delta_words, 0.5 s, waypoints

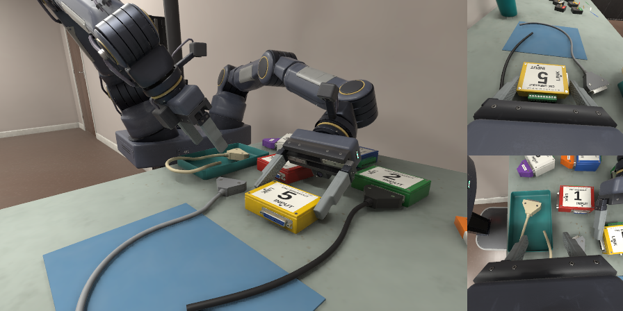R -54 133 511, 45 82 37, 65 -1 -76, 72. L 80 185 371, -63 53 -56, -67 0 75, 101. Camera 1007, -1 31 95, 100 2 0

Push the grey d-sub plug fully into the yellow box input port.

R left 22 up 1 near 67 ccw 14 tipleft 1 L up 40 away 27 tipaway 0 close 10
